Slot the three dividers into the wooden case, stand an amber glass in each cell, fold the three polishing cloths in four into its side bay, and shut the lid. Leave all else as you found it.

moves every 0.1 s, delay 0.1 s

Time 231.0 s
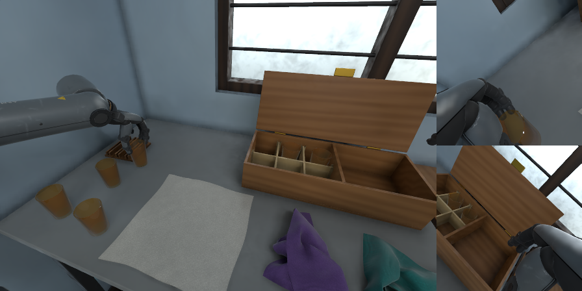C534 R610555319500600500513500599096t517487622i529606623m506607625r482607621e622534212 L433585378500600500468500405047t517488623i526425625m506424624r487459558e383533274 E517534

L501466500
L505464501
L510466501
L520472502
L530481503
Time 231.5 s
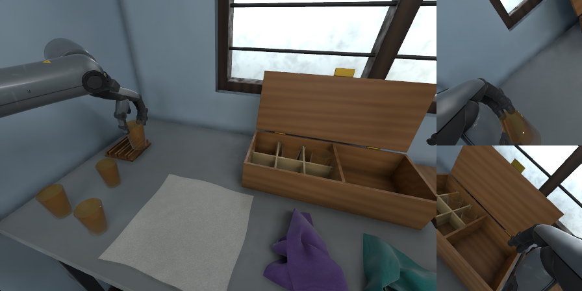C534 R610555319500600500513500599096t517487622i529606623m506607625r482607621e622534212 L438567378500600500468500405047t516488623i526425625m506424624r487458556e385532278 E517534

L540489504e511496522
L546494504e514495525
L550496504e517495527
L550498504
L549497504
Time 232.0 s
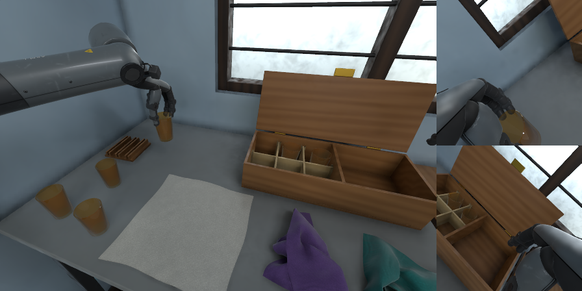C534 R610555319500600500513500599096t517487622i529606623m506607625r482607621e622534212 L463564380500600499468499405047t516488623i526425625m506424624r487458556e393530292 E517534

L549497504
L549497504
L549497504
L549497504501500500500e532494524
L549497504e534493522
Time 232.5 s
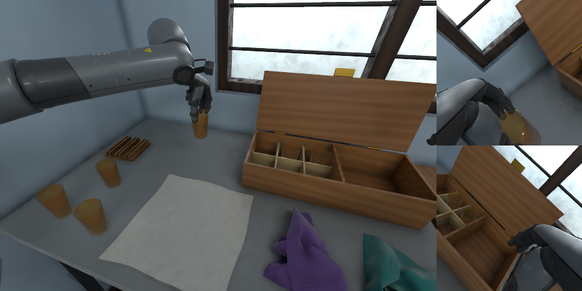C534 R610555319500600500513500599096t517487622i529606623m506607625r482607621e622534212 L490562383500600499468499405047t516488623i526425625m506424624r487458556e409528307 E517534

L549496504e536496521
L549497504e538497519
L548498504e539498516
L546498502e538499513
L542500500t503483498r500499500e535499510
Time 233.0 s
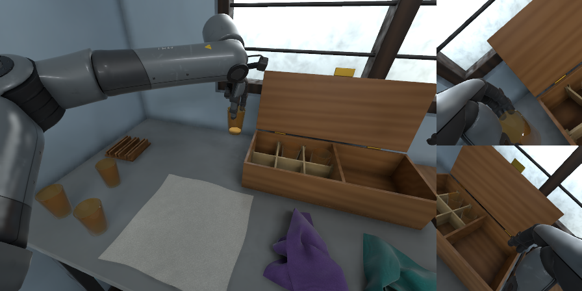C534 R610555319500600500513500599096t517487622i529606623m506607625r482607621e622534212 L517561385500600499468499405047t516488623i526425625m506424624r487458556e430526317 E517534

L537503497
L531505495
L525505495
L520505495
L516504495
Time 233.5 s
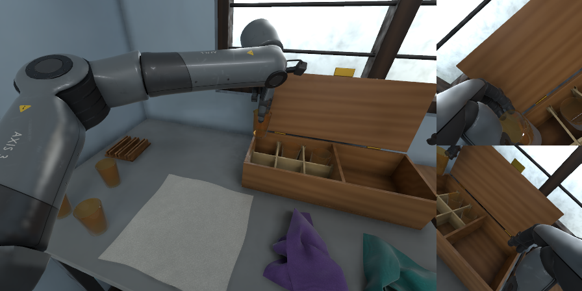C534 R610555319500600500513500599096t517487622i529606623m506607625r482607621e622534212 L534564382500600499468499405047t518488623i526425625m506424624r486457556e443527320 E517534

L511503497
hold
Lt500483498m500507499
L499499500
hold
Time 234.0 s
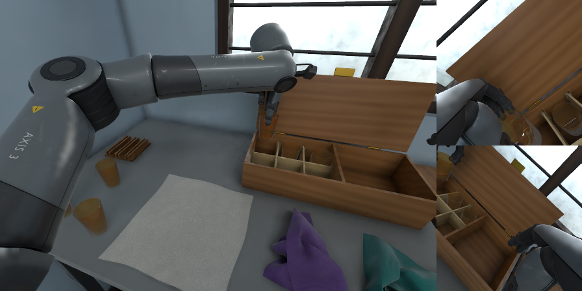C534 R610555319500600500513500599096t517487622i529606623m506607625r482607621e622534212 L537565382500600499468499405047t517488623i526425625m506424625r486457556e446528320 E517534

L500503500
L500511499
L500518499e497504501
L500521500e498504501
L500522500
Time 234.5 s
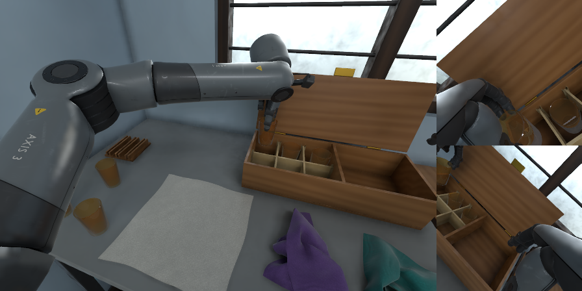C534 R610555319500600500513500599096t517487622i529606623m506607625r482607621e622534212 L537571382500600499468499405047t517488623i526425625m506424625r486457556e445529321 E517534

L500523499
L500522499
L500521500
L500519500
L500516499
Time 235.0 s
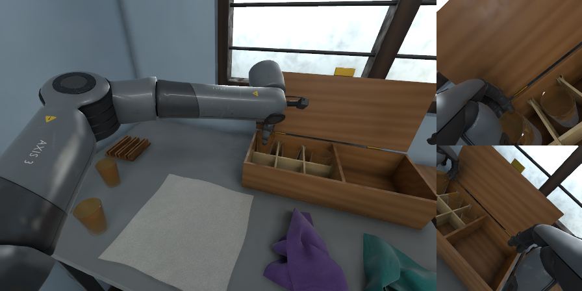C534 R610555319500600500513500599096t517487622i529606623m506607625r482607621e622534212 L537583382500600499468499405047t517488623i526425625m506424625r486457556e444534322 E517534

L499512499
L499509500
L500507500
L500505499
L500503499
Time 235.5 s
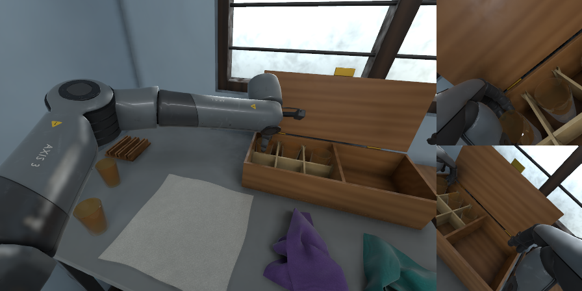C534 R610555319500600500513500599096t517487622i529606623m506607625r482607621e622534212 L537589381500600499468499405047t517488623i526425625m506424625r486457556e444537323 E517534

L500502500
L500502500
hold
hold
Lt501491499i500505499m500504499
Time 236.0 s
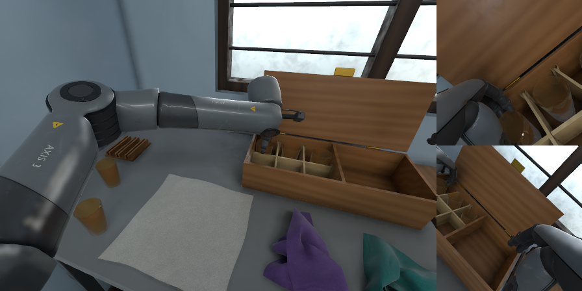C534 R610555319500600500513500599096t517487622i529606623m506607625r482607621e622534212 L537589382500600499468500405048t517489623i526425625m506424625r486457556e444537323 E517534

Lt501500500i500501500m500501500
Lt500501500i500499500m500499500
Lt500501500i500498500m500498500
Lt500501500i500497500m500497500
Lt500502500i500497500m500497500
Lt500503500i501494500m500494500r500501504
Lt500501500m500494500r500501505
Lt500499500m500493500r500501505
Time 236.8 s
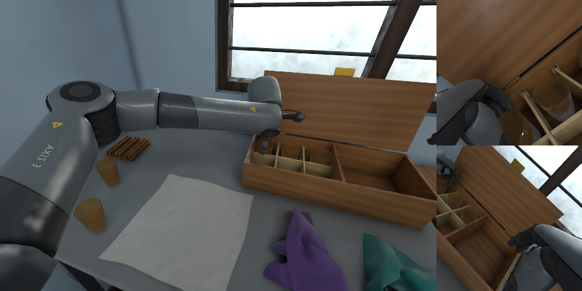C534 R610555319500600500513500599096t517487622i529606623m506607625r482607621e622534212 L537590381500600499468499405057t517493623i527418625m506420625r487458560e444537323 E517534

Lt500498500m500493500r500501505
Lt500498500r500501505
L499500500m500495500r500501504
L499499499
hold
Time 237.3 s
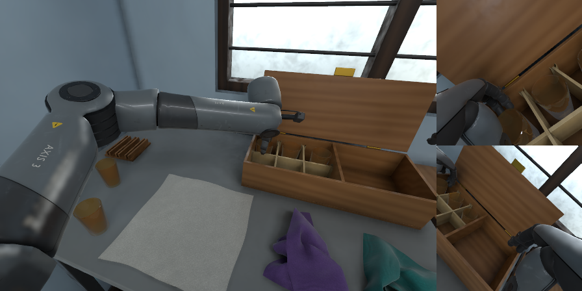C534 R610555319500600500513500599096t517487622i529606623m506607625r482607621e622534212 L537590381500600499468500405059t517491623i527417625m506414625r487459566e443537323 E517534

hold
L500500500
Lm500500499
L500499500m500501500
L500496499
L500493499m500502500
L499491499m500502500e499492498
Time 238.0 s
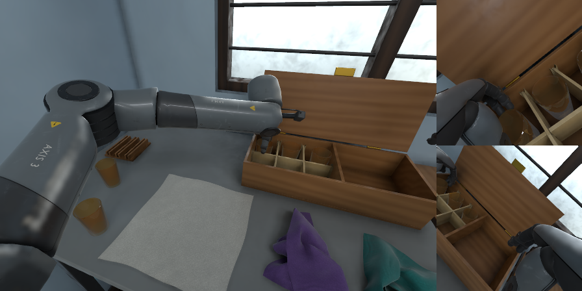C534 R610555319500600500513500599096t517487622i529606623m506607625r482607621e622534212 L537588381500600499468500405058t517490623i527417625m506415624r487460566e443537323 E517534

L498488499
L496485498
L491483497i500499500
L484482497
L476482496t500501500i500498500m500498500
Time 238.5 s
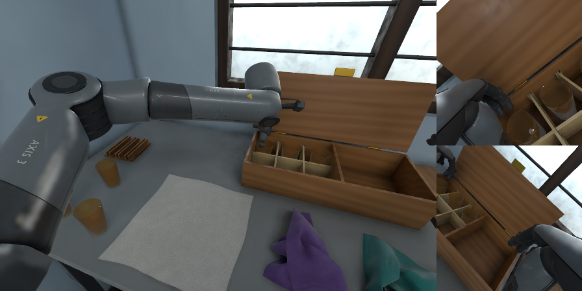C534 R610555319500600500513500599096t517487622i529606623m506607625r482607621e622534212 L532580380500600500468500405058t517490623i527416625m506416624r487460566e439532321 E517534

L469483495
L463486494500501500500t500503500i500498500m500497500
L459489494t500502500
L457491493499503500500t500503500i500497500m500498500e462494482
L455494491499506501500i500498500
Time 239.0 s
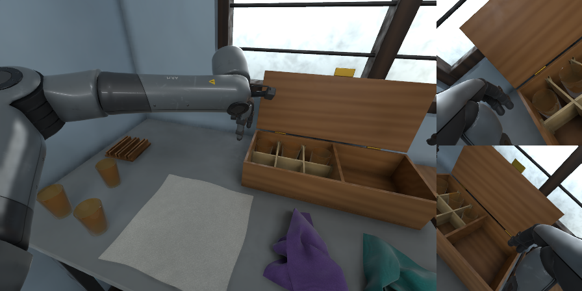C534 R610555319500600500513500599096t517487622i529606623m506607625r482607621e622534212 L512573376501600500466500406063t517493623i527414625m506413624r487460566e420529314 E517534

L453496490500507501500t500503500i500497500m500498500
L452497490499507500500
L453498490499507500500t500503500i500498500m500497500
L453498489499507500500
L452498489499507500500t500503500i500498500m500497500
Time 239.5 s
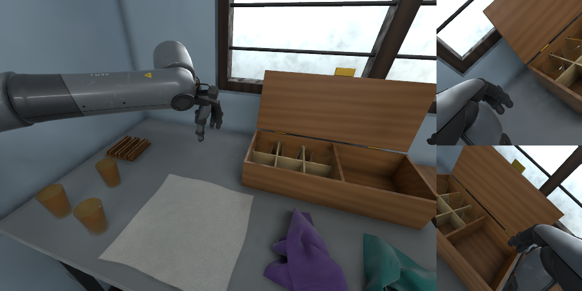C534 R610555319500600500513500599096t517487622i529606623m506607625r482607621e622534212 L486571371500600500453500412070t517496623i527411625m506410624r487460566e398531298 E517534

L452497490500508500500t500502500i500498500
L452498490500508500500t500502500i500497500m500498500
L453498490499507500500
L454499490499507500500t500502500i500497500m500498500
L454501491500507501500t500502500
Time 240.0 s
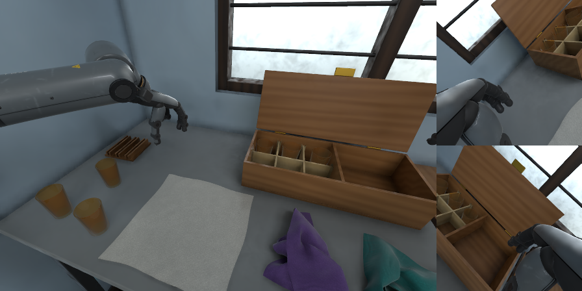C534 R610555319500600500513500599096t517487622i529606623m506607625r482607621e622534212 L459570365501600500441500419075t517499623i528407625m506407624r487460566e385532278 E517534

L454503491500507501500i500499500
L455505492499506500500
L457507493499505500500
L458509494499505501500
L460511494500506501500e495507483
